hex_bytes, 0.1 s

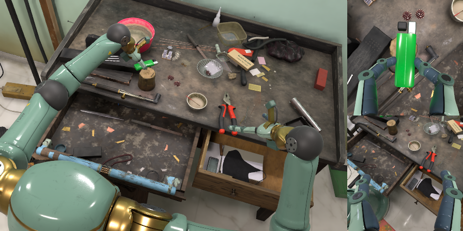R 257 605 437, -32 64 70, 91 -1 42, 83, tips 0 -50 96, 0 49 97. L -3 775 762, 43 87 24, 50 0 -87, 18, tips 0 15 96, 0 -14 95. Camera 979, 10 81 58, 99 -13 0

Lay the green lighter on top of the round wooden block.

8008008008008008000008008008008008008007FF7E67FB800800800F67800800800800800800
